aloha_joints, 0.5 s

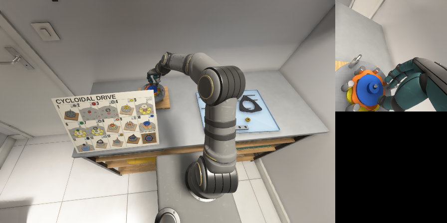R joints 4 33 20 89 18 30 -47, 571 172 146, 1 0 -100, 72 70 1, 26, tips 13 21 104, 20 60 105, 5 60 105. Torso joints 531. Base. Head -6 57. Camera 10 152 691, 55 -6 -83, -10 -99 0
[0.072, 0.571, 0.356, 1.546, 0.312, 0.516, -0.828, 0.33, 0.013, 0.021, 0.104, 0.020, 0.060, 0.105, 0.005, 0.060, 0.105, 0.531, 0.000, 0.000, 0.000, -0.103, 0.987]

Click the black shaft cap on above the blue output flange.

[0.092, 0.564, 0.361, 1.546, 0.317, 0.535, -0.842, 0.45, 0.013, 0.010, 0.105, 0.018, 0.070, 0.107, 0.005, 0.052, 0.099, 0.531, 0.000, 0.000, 0.000, -0.103, 0.987]
